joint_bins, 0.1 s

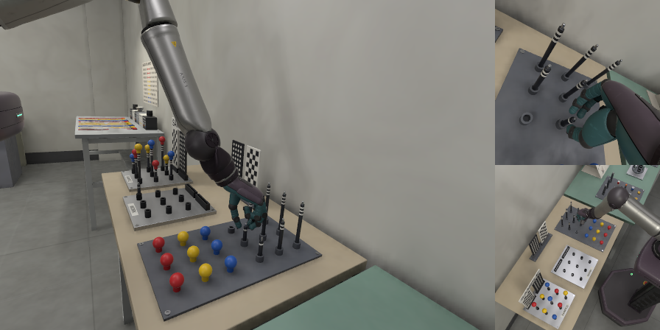R joints -10 67 -18 95 -17 -17 38, 614 -34 890, 0 0 -100, 98 -19 0, 17, tips 15 31 124, 24 62 126, 6 64 125, -10 40 66, -22 39 59. Torso joints 863. Base. Camera 369 -553 1208, 40 87 -27, 91 -40 8

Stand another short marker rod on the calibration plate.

127 129 127 128 126 127 131 34 128 131 127 128 127 127 128 128 128 128 128 126 128 128 128 128 128 128 128
